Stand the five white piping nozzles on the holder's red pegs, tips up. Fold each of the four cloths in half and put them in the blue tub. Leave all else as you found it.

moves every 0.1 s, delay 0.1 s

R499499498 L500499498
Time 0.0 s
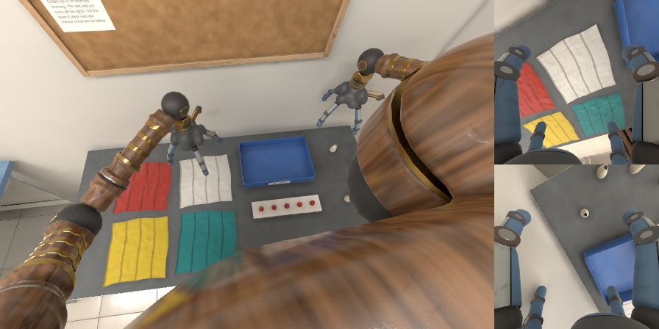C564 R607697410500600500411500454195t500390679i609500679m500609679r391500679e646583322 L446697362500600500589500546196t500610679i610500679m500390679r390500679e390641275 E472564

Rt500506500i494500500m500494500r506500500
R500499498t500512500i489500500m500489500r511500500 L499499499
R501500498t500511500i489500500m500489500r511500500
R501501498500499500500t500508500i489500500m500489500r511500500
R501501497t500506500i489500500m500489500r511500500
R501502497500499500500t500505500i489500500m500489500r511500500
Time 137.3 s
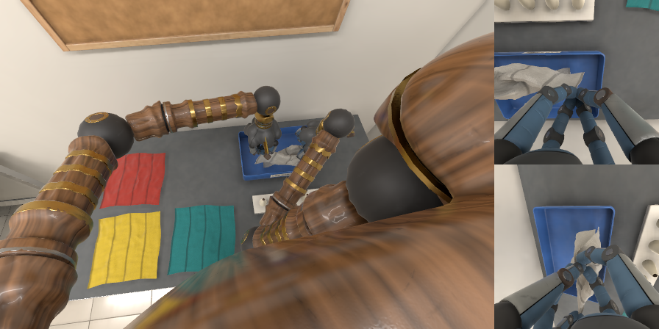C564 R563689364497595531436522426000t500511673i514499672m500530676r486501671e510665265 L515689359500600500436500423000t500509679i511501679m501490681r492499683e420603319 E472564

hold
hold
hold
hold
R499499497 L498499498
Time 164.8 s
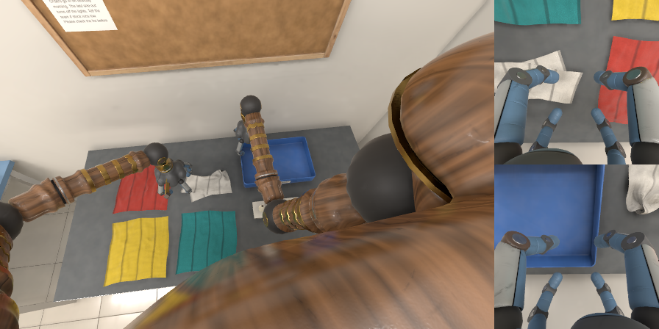C564 R505728388500600500423500563089t500446679i554500679m500555679r446500679e528669287 L421735341500600500436500423090t500554679i555500679m500445679r445500679e361617271 E472564

R500498501e498499503
R500497502
R500497502501500500500
R500497502
R500497502501500501500e500500504
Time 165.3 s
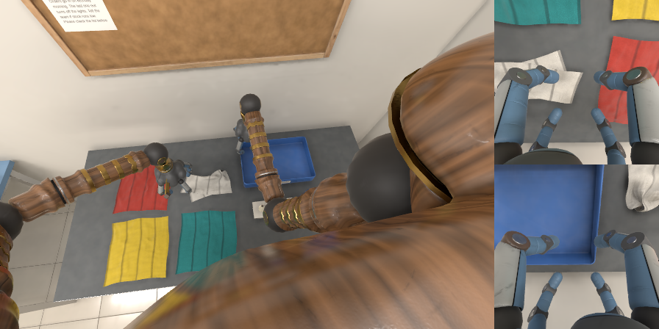C564 R505727390500600501423500563089t500446679i554500679m500555679r446500679e528669288 L421735341500600500436500423090t500554679i555500679m500445679r445500679e361617270 E472564

R500496503e502500505
R501496503501501500500e500499505
R500496504e499499505
R500496504501500500500e499499505
R501496504502500500500e500499504
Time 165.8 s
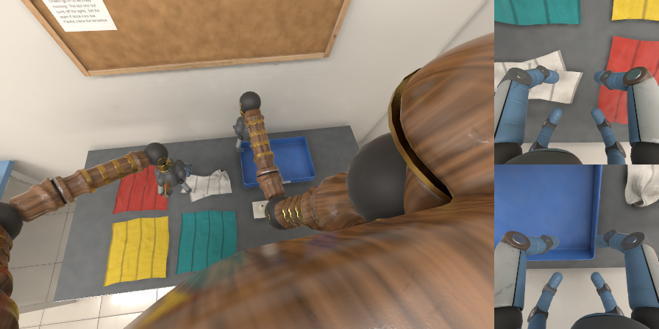C564 R504725392500600502423499564089t500446679i554500679m500555679r446500679e529669290 L421735341500600500436500423090t500554679i555500679m500445679r445500679e361617270 E472564

R500495504e500499504
R501495504501500501500e500499506
R501495504501500501500e501499506
R501496504e501499506
R501496503501500500500e501499506
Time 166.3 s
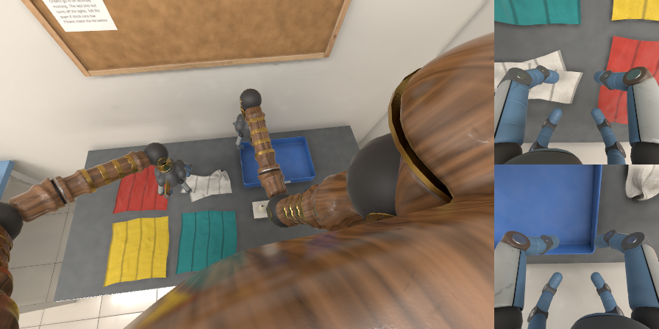C564 R504723395499600504423497564089t500446679i554500679m500555679r446500679e531669292 L421735341500600500436500423090t500554679i555500679m500445679r445500679e361617270 E472564

R501496503e502499505
R501495503502500500500e502499506
R501496504e503500506
R502496503e503500506
R502496503501500500500e503499506
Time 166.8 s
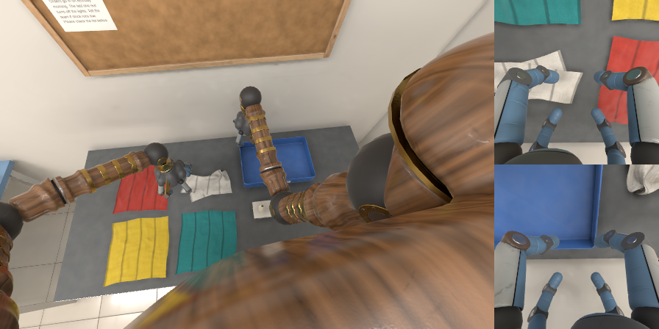C564 R504721397500600506423496564089t500446679i554500679m500555679r446500679e533669294 L421735341500600500436500423090t500554679i555500679m500445679r445500679e361617271 E472564

R501497502e503499505
R502497502e503499505
R502497501501500500500e504500505
R502498501e505500505
R502499500e505500505
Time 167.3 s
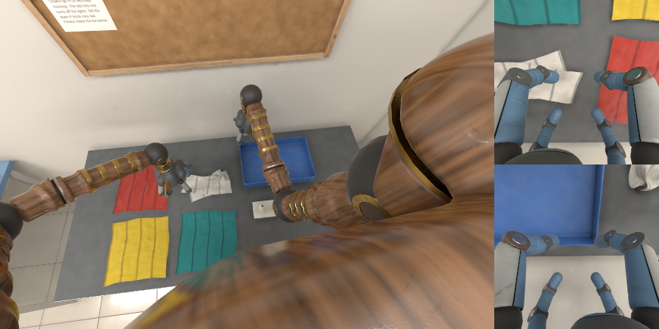C564 R505719398500600507423495564089t500446679i554500679m500555679r446500679e536669295 L421735341500600500436500423090t500554679i555500679m500445679r445500679e361617270 E472564

R502498500e504499505
R502499499e504499504
R502499499e505499504
R503500498e505500504
R503500498500500499500e505500503
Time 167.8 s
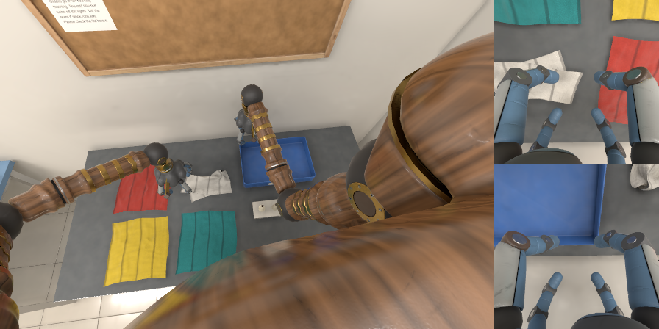C564 R506719399500600508423495564089t500446679i554500679m500555679r446500679e539669296 L421735341500600500436500423090t500554679i555500679m500445679r445500679e361617270 E472564

R502501497e505500503
R502501496e505500503
R501502496e505500502
R502502496e505499502
R502502495499500500500e505499502
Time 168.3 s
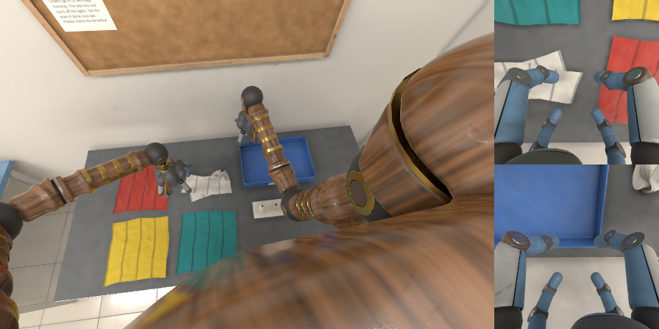C564 R506720397501600508423496564089t500446679i554500679m500555679r446500679e543669296 L421735341500600500436500423090t500554679i555500679m500445679r445500679e361617270 E472564

R501502494e504500502
R501503494499500500500e504500502
R501503494e505500502
R501502494499500500500e505500502
R501502494e504500502
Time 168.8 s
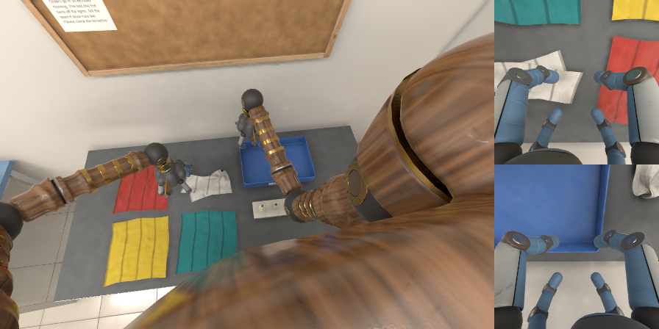C564 R507722395501600506423497564089t500446679i554500679m500555679r446500679e545670295 L421735341500600500436500423090t500554679i555500679m500445679r445500679e361617270 E472564

R500503494499500500500e504500502
R500503493e504500501
R500503493499500500500e504500501
R500503493e504499502
R500503494499500501500
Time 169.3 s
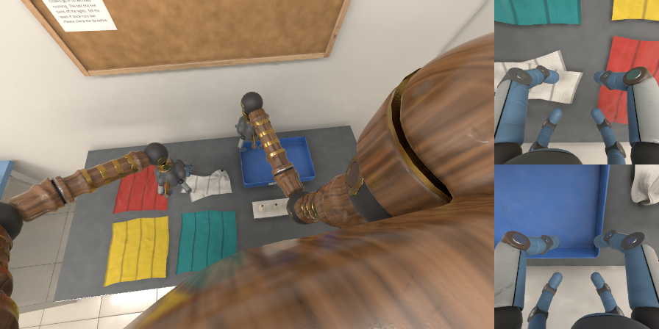C564 R507724391501600504423498564089t500446679i554500679m500555679r446500679e547670294 L421735341500600500436500423090t500554679i555500679m500445679r445500679e361617270 E472564

R500502494499500501500
R500502493e503500502
R500502493499500500500e505500503
R500502494499500500500e504500503
R499502494e503499503
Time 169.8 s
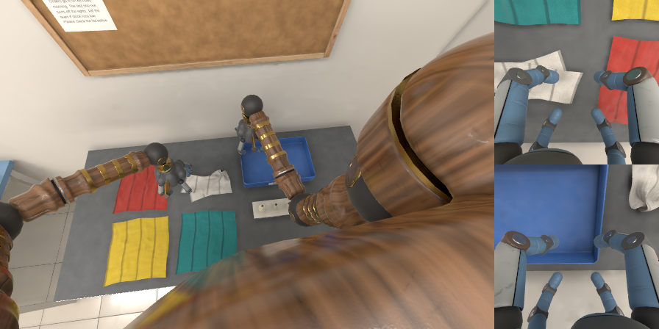C564 R506726388501600503423499564089t500446679i554500679m500555679r446500679e549670292 L421735341500600500436500423090t500554679i555500679m500445679r445500679e361617271 E472564

R499502494499500500500
R499502495
R499502495499500501500
R500501495
R500501496e504500504
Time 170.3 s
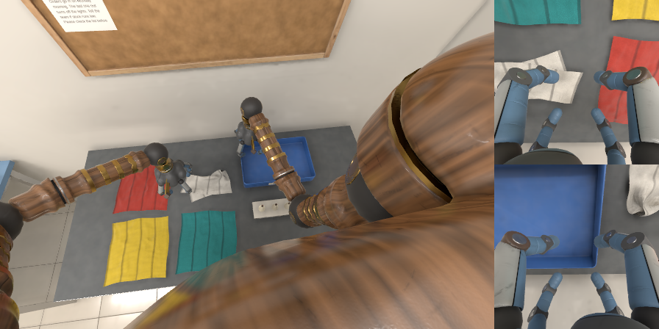C564 R506727386500600501423499564089t500446679i554500679m500555679r446500679e549671291 L421735341500600500436500423090t500554679i555500679m500445679r445500679e361617270 E472564

R499501496499500500500
R501500497
R500500497
R500500497
hold
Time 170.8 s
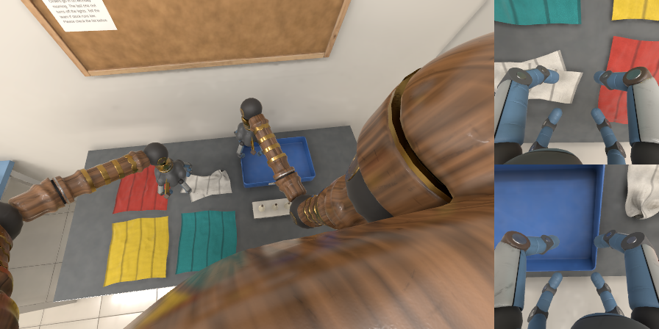C564 R505728385500600500423500564089t500446679i554500679m500555679r446500679e550671291 L421735341500600500436500423090t500554679i555500679m500445679r445500679e361617270 E472564

hold
hold
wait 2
Re507499507
hold
Re512498509
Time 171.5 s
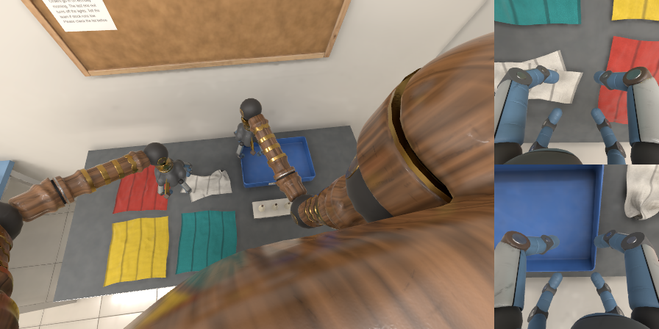C564 R505727385500600500423500564089t500446679i554500679m500555679r446500679e550671291 L421735341500600500436500423090t500554679i555500679m500445679r445500679e361617271 E472564

Re514497510
Re515497511
Re516497512
Re519496514
Re521495515
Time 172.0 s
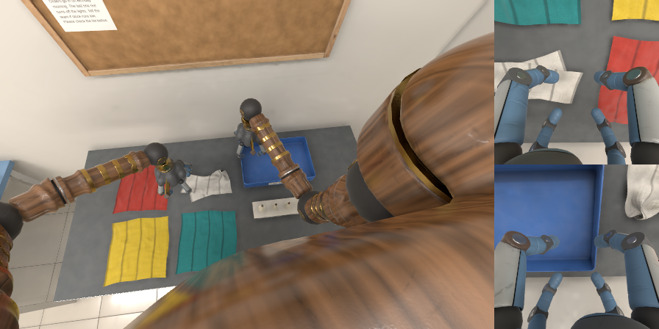C564 R505728385500600500423500564089t500446679i554500679m500555679r446500679e556670294 L421735341500600500436500423090t500554679i555500679m500445679r445500679e361617271 E472564

Re523494517
Re524492519
Re524491520
Re524490521
Re524489522
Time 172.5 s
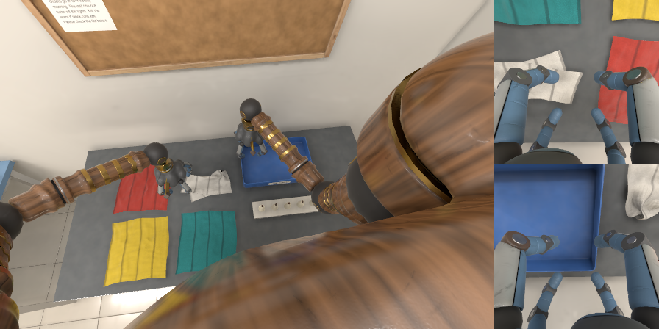C564 R505728385501600500423500564089t500446679i554500679m500555679r446500679e568667301 L421735341500600500436500423090t500554679i555500679m500445679r445500679e361617270 E472564

Re524487523
Re522486523
Re521485524
Re520484525
R500499499e519482525
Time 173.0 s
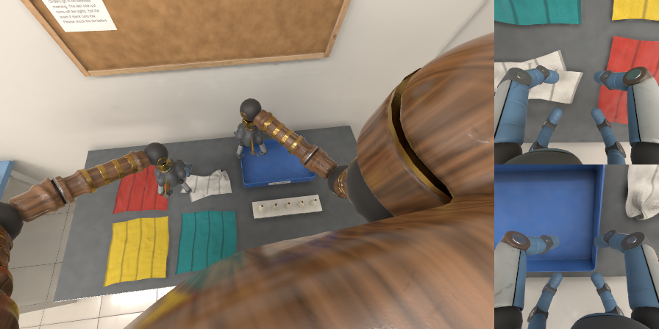C564 R505728385501600500423500564089t500446679i554500679m500555679r446500679e580660312 L421735341500600500436500423090t500554679i555500679m500445679r445500679e361617270 E472564

Re518481525
Re516480526
Re515480526
Re513479526
R501499499e512477527
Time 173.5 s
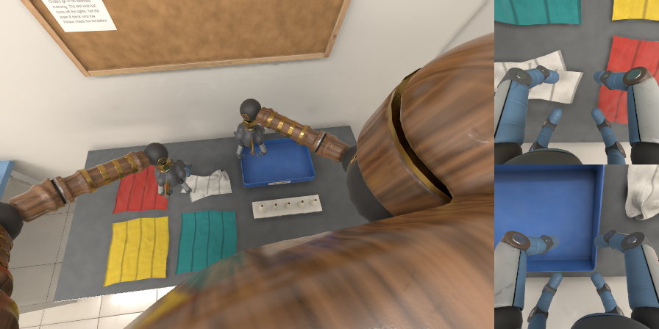C564 R505728384501600500423500564089t500446679i554500679m500555679r446500679e591650325 L421735341500600500436500423090t500554679i555500679m500445679r445500679e361617270 E472564

Re510476527
Re508476527
Re505478524
hold
hold
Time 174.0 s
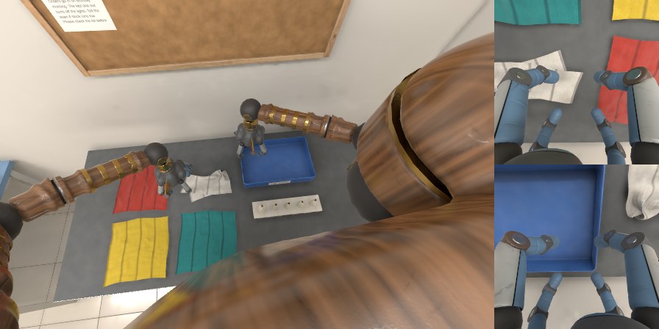C564 R505728384501600500423500564089t500446679i554500679m500555679r446500679e597637338 L421735341500600500436500423090t500554679i555500679m500445679r445500679e361617270 E472564

hold
L502500498
L505501499500501500500
L509503499500503500500
L512504499501504500500
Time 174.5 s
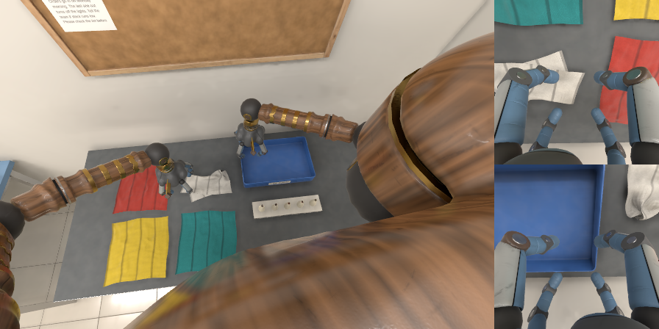C564 R505728384500600500423500564089t500446679i554500679m500555679r446500679e597637339 L423736341500600500435500424090t500554679i555500679m500445679r445500679e362617271 E472564

L515506499501505500500
L519507500501506500500
L521508500501506500500e513504513
L521508500502506500500
L521509500502507500500
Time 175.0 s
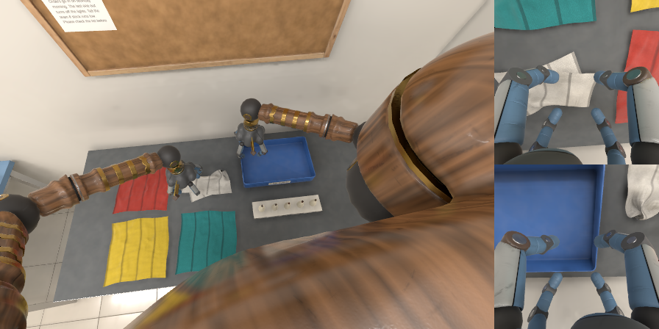C564 R505728384500600500423500564089t500446679i554500679m500555679r446500679e597637338 L432740342500600501428501431090t500554679i555500679m500445679r445500679e366620275 E472564

L520511498501507500500
L517513498501505500500
L513514499501503500500
L509514499
L505514499
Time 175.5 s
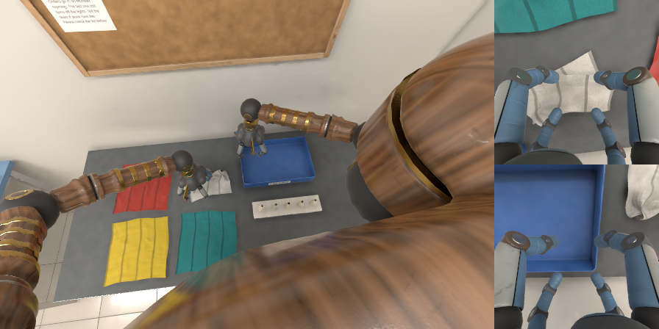C564 R505728384500600500423500564089t500446679i554500679m500555679r446500679e597637338 L441747342500600503422502438090t500554679i555500679m500445679r445500679e373624279 E472564

L502511499
L500509499
L500506499
L500504499
hold
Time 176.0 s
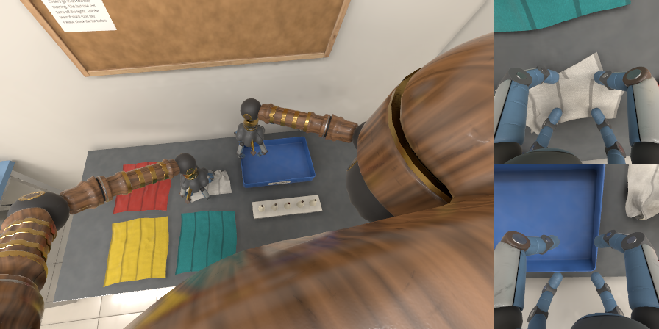C564 R505728384500600500423500564089t500446679i554500679m500555679r446500679e597637338 L442752342500600503422502438090t500554679i555500679m500445679r445500679e377628279 E472564

L499500498
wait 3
Lr500499500
hold
L499499498e500497503
hold
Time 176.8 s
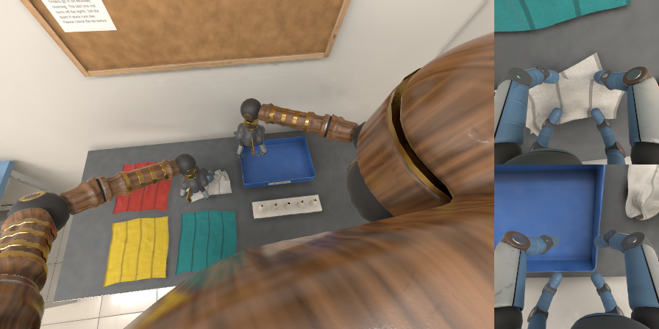C564 R505728384500600500423500564089t500446679i554500679m500555679r446500679e597637338 L442753342500600503422502438090t500554679i555500679m500445679r445500679e377628279 E472564

hold
Lr500501500
hold
L499500499
L499501499
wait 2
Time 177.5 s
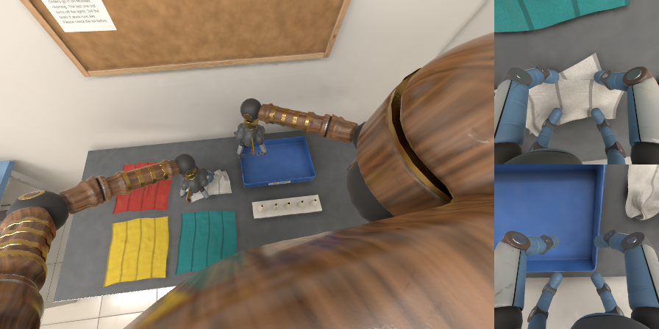C564 R505728384500600500423500564089t500446679i554500679m500555679r446500679e597637338 L442753342500600503422502438090t500554679i555500679m500445679r445500679e377627279 E472564

L500500498
L500501499
L500501499
hold
Lr500499500
L500501498
hold
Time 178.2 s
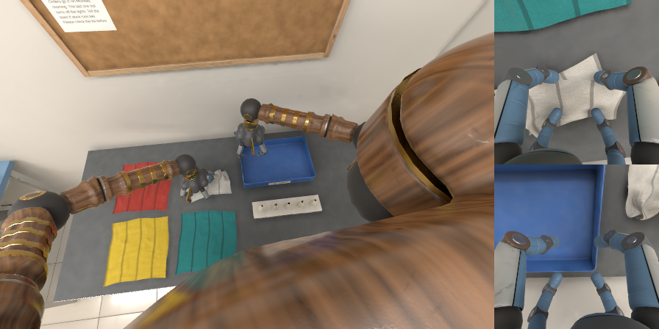C564 R505728384500600500423500564089t500446679i554500679m500555679r446500679e597637338 L442753342500600503422502438090t500554679i555500679m500445679r445500679e377627279 E472564

hold
L499501499
Li501500500
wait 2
Lt500496499i497500499m500504499r503500499
L500501500t500491498i488500498m500513497r512500498
L500501501t500484495i479500494m500522493r521500494
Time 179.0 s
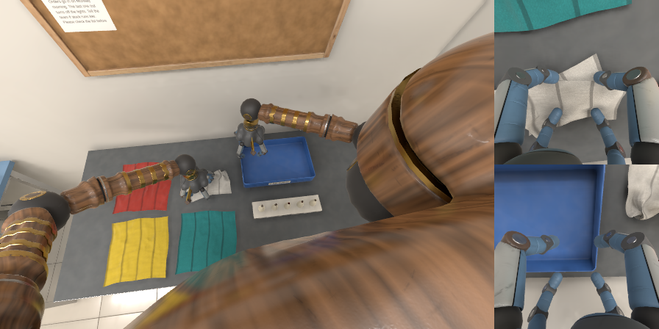C564 R505728384500600500423500564089t500446679i554500679m500555679r446500679e597637339 L442754342500600503422502438086t500552679i554500678m500447679r447500678e377628279 E472564

L500500501t500480493i470500490m500529490r529500490
L500500501t500482494i475500491m500524491r524500491
L500500501t500491498i488500497m500511497r512500497
L500501501t500498502i499500503m500501503r501500503
L500501501t500502504i506500506m500494506r494500506
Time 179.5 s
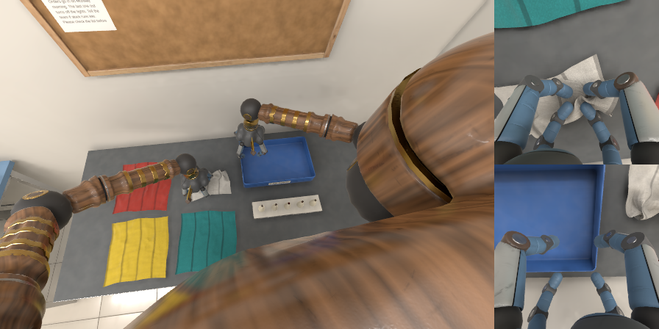C564 R505728384500600500423500564089t500446679i554500679m500555679r446500679e597637338 L442754343500600503422502438032t500529672i523500669m500477669r477500669e378628280 E472564

L500500501t500503503i506500504m500494504r494500504
L500500501t500506503i509500504m500491504r491500504
L499501501t500508503i511500504m500489504r489500504
L499501501t500508503i511500504m500490504r490500504
L499502501t500504502i503500502m500498501r498500501
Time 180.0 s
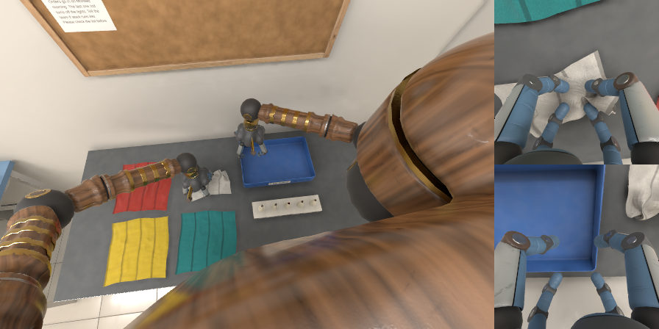C564 R505728384500600500423500564089t500446679i554500679m500555679r446500679e597637339 L442755344500600503422502438049t500534676i532500675m500465677r466500676e379628281 E472564

Lt500496499i493500498m500510497r509500497
L499502501t500488496i483499493m499520492r520500492
L499502502t500484493i477499489m500525488r524500488
L500501502t500486494i482500491m500519491r518500491
L500500501t500491497i489500496r511500496
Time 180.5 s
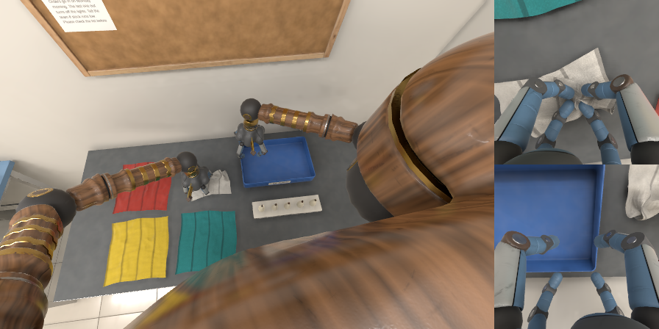C564 R505728384500600500423500564089t500446679i554500679m500555679r446500679e597637338 L442755345500600503422502438018t500522672i515500668m500485668r485500668e380628281 E472564

Li495500500m499506499
Lt500498501i497500501m499503501r504499501
Lt500501502i501500502m499499502r500499502
Lt500503503i504500504m499496504r496499504
Lt500504503i506500504m499494504r494499504
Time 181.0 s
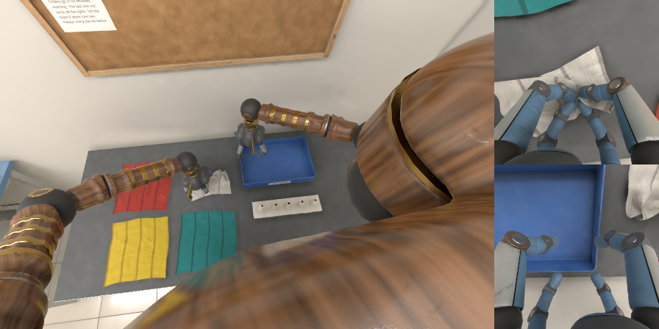C564 R505728384500600500423500564089t500446679i554500679m500555679r446500679e597637339 L442755346500600503422502438013t500519673i513500670m501486670r487501670e380628282 E472564

Lt500505504i507500505m499493505r493499505
Lt500506504i507500504m499493504r494499504
Li506500503r495500503
Lm500496502r495500502
Lt500505503i504500502r496500502
Lt500506503i504500502m500496502r496500502
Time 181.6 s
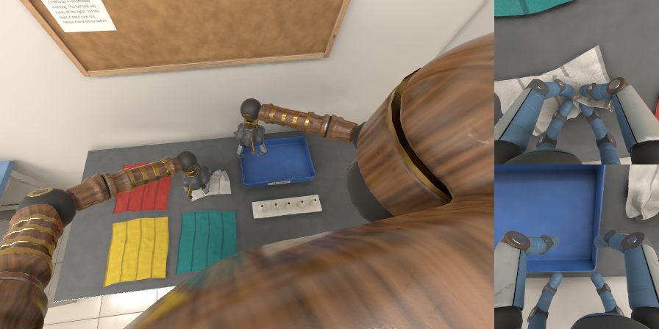C564 R505728384500600500423500564089t500446679i554500679m500555679r446500679e596637339 L442755346500600503422502438023t500521675i521500675m500478676r479500676e380628282 E472564

Lr496500502
Lt500503502i501500501m500500501r500500501
Lt500496499i491500496m500509496r509500496
Lt500490495i482500490m500519489r518500489
Lt500487493i478500487m500522486r522500486
Lt500490495i485500491m500516491r515500491
Lm499513492
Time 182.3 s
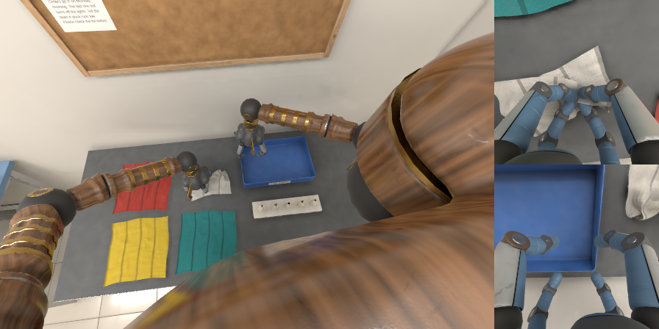C564 R505728384500600500423500564089t500446679i554500679m500555679r446500679e597637339 L442755346500600503422502438009t500516673i510500671m501488671r487501672e380628282 E472564

hold
Lt500491495m499514492r515499491
Li488500493
Lt500490495
hold
L500499499r516499491
L500498500t500490494i487500492m499515491
L500495501r517499490
L501490502t500489494
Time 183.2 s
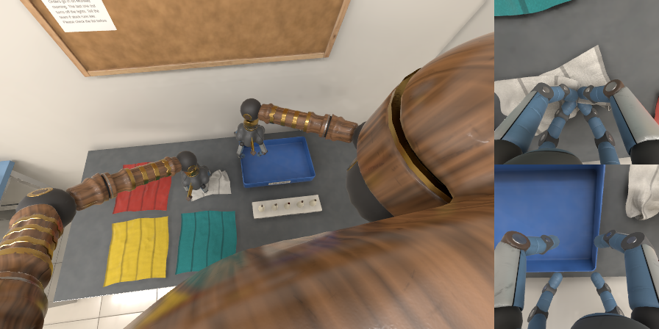C564 R505728384500600500423500564089t500446679i554500679m500555679r446500679e597637338 L442755346500600503422502438008t500516674i510500672m501488673r487501673e380628282 E472564

L501487503499500500500m499516490
L500485504
L500485505i486500491
L500485506499500499500r518499489
L501484507t500489493
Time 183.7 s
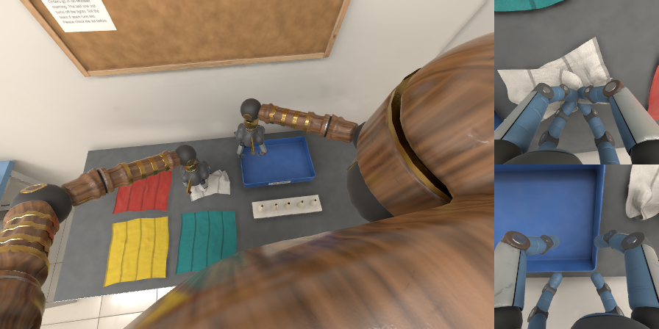C564 R505728384500600500423500564089t500446679i554500679m500555679r446500679e597637338 L443748349500600502422501438008t500515675i509500672m501488673r487501673e379625283 E472564

L501484508499500500500
L501487507e502491510
L500490505499500500500
L499493503
L499496501
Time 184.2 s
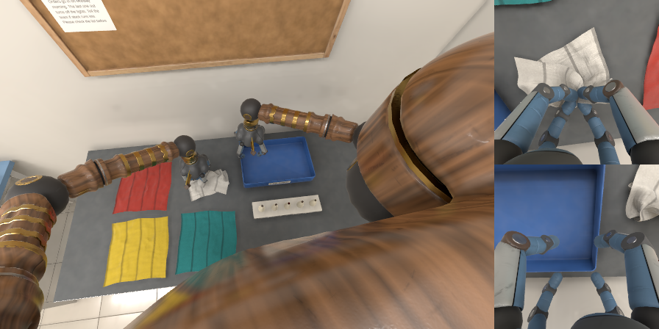C564 R505728384500600500423500564089t500446679i554500679m500555679r446500679e597637338 L443741353501600500422500438008t500515675i509500672m501488673r487501673e378621287 E472564

hold
hold
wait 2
L500496499
L500492500
L499487502500499500500
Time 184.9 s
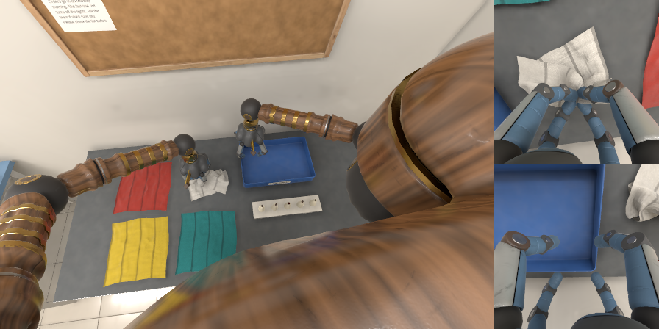C564 R505728384500600500423500564089t500446679i554500679m500555679r446500679e597637338 L443740353501600500422500438008t500515675i509500672m501488673r487501673e378621287 E472564

L499482503500498500500
L499476504500498500500
L499473506500497500500
L499473507500497500500e497487507
L499475509500498500500e499486510
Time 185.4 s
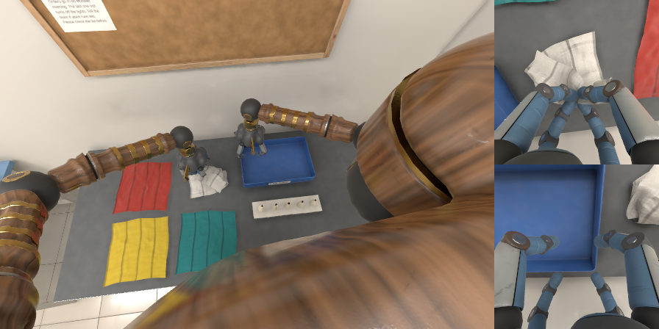C564 R505728384500600500423500564089t500446679i554500679m500555679r446500679e597637338 L443729356500600500424500435008t500515675i509500672m501488673r487501673e376616288 E472564

L498478515500498500500
L498484519500497500500
L498492523500497500500
L497499525500498500500
L497504525500498500500
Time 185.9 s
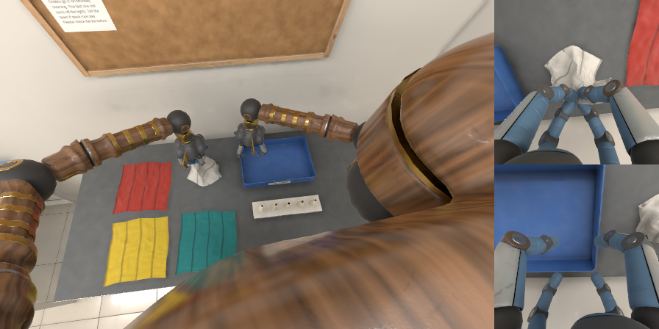C564 R505728384500600500423500564089t500446679i554500679m500555679r446500679e597637338 L442720365500600500427500432008t500515675i509500672m501488673r487501673e377611293 E472564

L497508524501498500500
L497512522501497500500e521503513
L497516520501497500500
L498518518501498500500
L498520516501498500500
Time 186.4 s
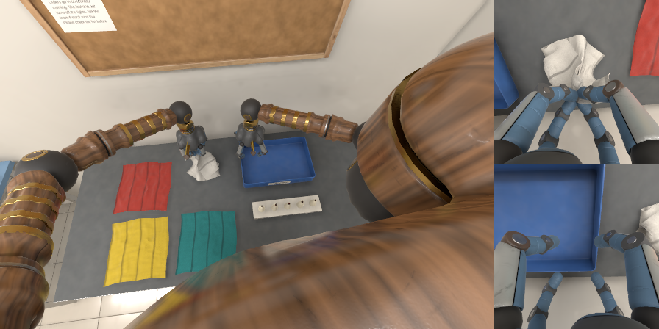C564 R505728384500600500423500564089t500446679i554500679m500555679r446500679e597637338 L441726379500600499430500428008t500515675i509500672m501488673r487501673e387613300 E472564

L498522513501497501500
L499523510501497501500
L499523508501498500500
L499521507501498500500
L499519505
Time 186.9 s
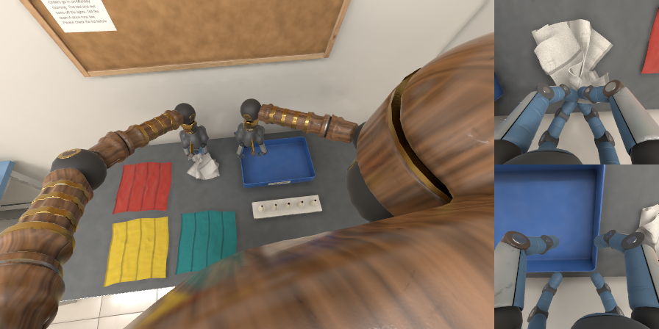C564 R505728384500600500423500564089t500446679i554500679m500555679r446500679e597637338 L440738386500600499433499425008t500515675i509500672m501488673r487500673e400619303 E472564

L499515504502498501500
L499512503
L499509502501499500500
L499506501
L500504500
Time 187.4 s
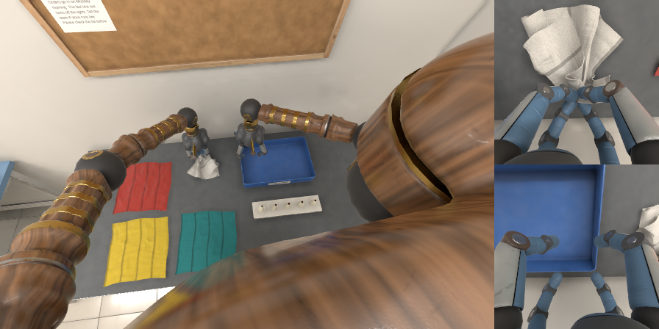C564 R505728384500600500423500564089t500446679i554500679m500555679r446500679e596637338 L440747390500600500436500423008t500515675i509500672m501488673r487500673e410623304 E472564

hold
hold
hold
hold
hold
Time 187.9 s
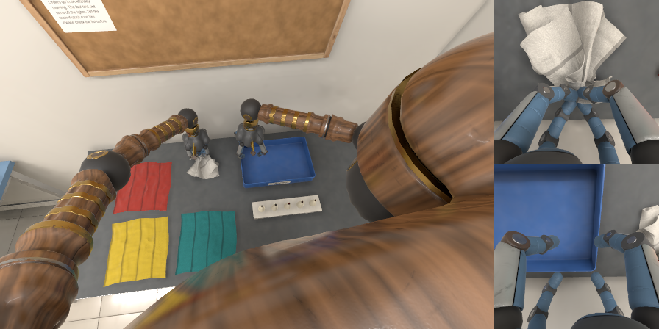C564 R505728384500600500423500564089t500446679i554500679m500555679r446500679e596637338 L440748390500600500436500423008t500515675i509500672m501488673r487500673e412623305 E472564

L499498498
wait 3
Lt500492495i490500493m499513492r514500492
Lt500504500i505500500m499497499r498500499
Lt500519503i524500505m499479504r480499504
Lt500523504i530500507m499473506r474499506
Lt500519504m500476506r476499506
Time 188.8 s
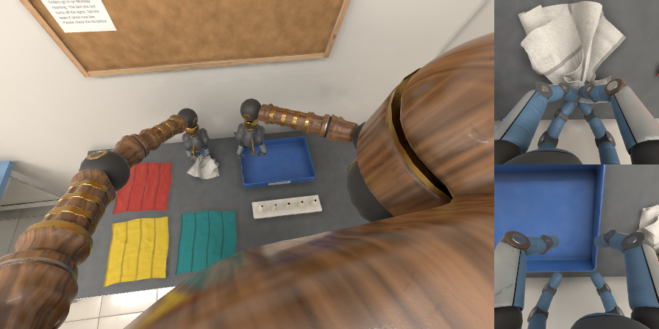C564 R505728384500600500423500564089t500446679i554500679m500555679r446500679e596637338 L440748390500600500436500423019t500521675i515500673m500483673r483501673e411623304 E472564

Lr488500503
Lm500495501
Lm500499500r499500500
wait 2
R499499498t500506500i494500500m500494500r506500500 L500495498t500504500i505500500m500495500r495500500
R498499497t500512500i488500500m500488500r511500500 L499492498t500510500i511500500m500489500r489500500e498495504
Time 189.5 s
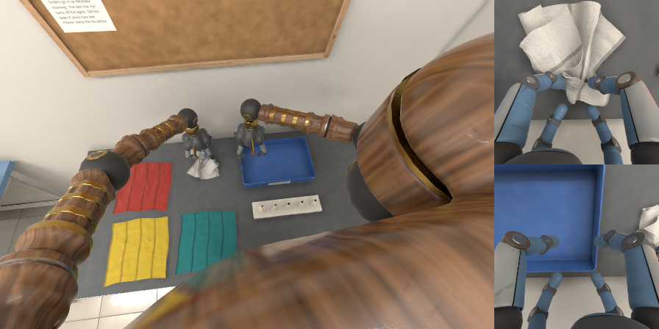C564 R505728384500600500423500564089t500446679i554500679m500555679r446500679e596637338 L440748390500600500436500423060t500540679i540500679m500460679r461500679e411623304 E472564

R497499496t500513500i488500500m500488500r512500500 L499488498t500515500i515500500m500485500r484500500
R495499495500499500500t500511500i488500500m500488500r512500500 L499484497t500517500i517500500m500482500r482500500
R493499493t500505498i492500498m500492498r508500498 L499480496t500512500i513500500
R491499491t500502500i498500500m500498500r502500500 L498479496499499500500m500492500r492500500
R488499489t500502499i497500499m500497499r503500499 L496481494
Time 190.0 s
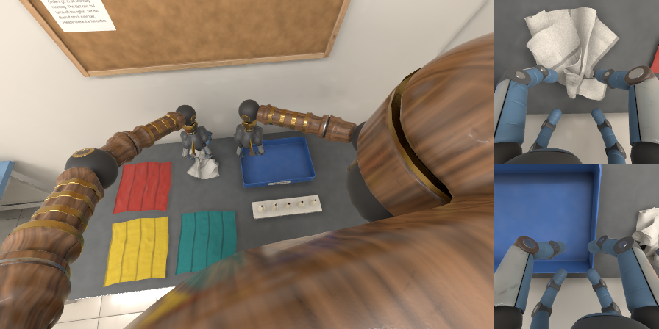C564 R503728382500600500423500563058t500461679i539500679m500539679r461500679e595637338 L440741389500600501436500423099t500560679i559500679m500441679r441500679e404620304 E472564

R485499487t500510497i487500496m500487496r513500496 L494484491500499500500
R481499485t500501500i499500500m500499500r501500500 L489486486500498500500e479494493
R478499482t500502500i496500499m500496499r504500499 L486487482500497499500e475494490
R477499481t500495502i506500502m500506502r494500502 L483489479500496499500
R476499481r497500502 L482491477499496500500
